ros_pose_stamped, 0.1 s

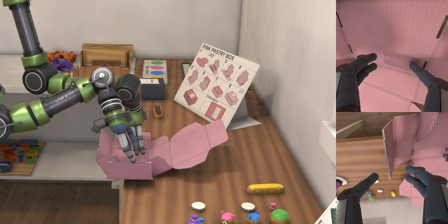R 504 -173 994, 39 5 -92, -4 100 3, 57, tips 0 -38 146, 12 36 147, -12 36 147. L 525 66 893, 18 -32 -93, 5 95 -31, 69, tips 0 46 144, 12 -40 147, -12 -40 146. Base. Camera 555 -1641 1690, 4 93 -36, 100 -3 3
right_pose: {position: {x: 0.5037, y: -0.1727, z: 0.9941}, orientation: {x: -0.015, y: 0.979, z: 0.020, w: 0.201}}
right_gripper: {position: 0.0572}
right_thumb: {thumb_x: 0.0000, thumb_y: -0.0380, thumb_z: 0.1456}
right_index: {index_x: 0.0115, index_y: 0.0364, index_z: 0.1467}
right_middle: {middle_x: -0.0115, middle_y: 0.0362, middle_z: 0.1470}
left_pose: {position: {x: 0.5250, y: 0.0659, z: 0.8932}, orientation: {x: 0.008, y: 0.983, z: -0.160, w: 0.094}}
left_gripper: {position: 0.0687}
left_thumb: {thumb_x: 0.0000, thumb_y: 0.0462, thumb_z: 0.1440}
left_index: {index_x: 0.0115, index_y: -0.0397, index_z: 0.1465}
left_middle: {middle_x: -0.0115, middle_y: -0.0395, middle_z: 0.1463}
base: {forward: 0.0000, left: 0.0000, turn_left: 0.000}

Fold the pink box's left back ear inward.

right_pose: {position: {x: 0.5125, y: -0.1106, z: 1.0043}, orientation: {x: -0.014, y: 0.985, z: 0.024, w: 0.172}}
right_gripper: {position: 0.0702}
right_thumb: {thumb_x: 0.0000, thumb_y: -0.0444, thumb_z: 0.1454}
right_index: {index_x: 0.0115, index_y: 0.0434, index_z: 0.1465}
right_middle: {middle_x: -0.0115, middle_y: 0.0433, middle_z: 0.1469}
left_pose: {position: {x: 0.5192, y: 0.0737, z: 0.8863}, orientation: {x: 0.019, y: 0.964, z: -0.244, w: 0.107}}
left_gripper: {position: 0.0582}
left_thumb: {thumb_x: 0.0000, thumb_y: 0.0392, thumb_z: 0.1450}
left_index: {index_x: 0.0115, index_y: -0.0347, index_z: 0.1465}
left_middle: {middle_x: -0.0115, middle_y: -0.0345, middle_z: 0.1463}
